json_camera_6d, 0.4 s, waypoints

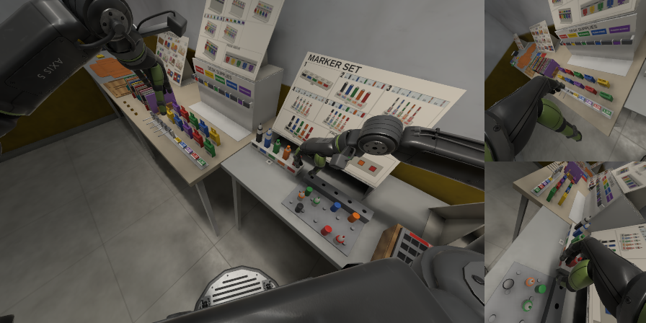R 206 21 528, 1 66 75, -63 -59 51, 30, tips 15 24 124, 24 69 125, 6 69 126, -10 40 66, -22 39 60. L -212 -171 444, 0 66 75, 21 74 -64, 96, tips 15 12 123, 21 -106 124, 4 -106 125, -13 -107 122, -28 -104 102. Base. Camera 523, 0 -66 -75
{"right": {"position": [0.206, 0.021, 0.528], "rotation": [-0.780, 0.475, -0.406, -0.625, -0.586, 0.515], "gripper": 0.030, "thumb": [0.015, 0.024, 0.124], "index": [0.024, 0.069, 0.125], "middle": [0.006, 0.069, 0.126], "ring": [-0.010, 0.040, 0.066], "little": [-0.022, 0.039, 0.060]}, "left": {"position": [-0.212, -0.171, 0.444], "rotation": [0.977, -0.162, 0.141, 0.215, 0.735, -0.643], "gripper": 0.096, "thumb": [0.015, 0.012, 0.123], "index": [0.021, -0.106, 0.124], "middle": [0.004, -0.106, 0.125], "ring": [-0.013, -0.107, 0.122], "little": [-0.028, -0.104, 0.102]}, "base": [0.000, 0.000, 0.000]}

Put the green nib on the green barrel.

{"right": {"position": [0.242, 0.080, 0.501], "rotation": [-0.405, 0.689, -0.601, -0.914, -0.305, 0.266], "gripper": 0.030, "thumb": [0.015, 0.024, 0.124], "index": [0.024, 0.069, 0.125], "middle": [0.006, 0.069, 0.126], "ring": [-0.010, 0.040, 0.066], "little": [-0.021, 0.039, 0.060]}, "left": {"position": [-0.212, -0.171, 0.444], "rotation": [0.977, -0.161, 0.142, 0.215, 0.736, -0.642], "gripper": 0.096, "thumb": [0.015, 0.012, 0.123], "index": [0.021, -0.106, 0.124], "middle": [0.004, -0.106, 0.125], "ring": [-0.013, -0.107, 0.122], "little": [-0.028, -0.104, 0.102]}, "base": [0.000, 0.000, 0.000]}
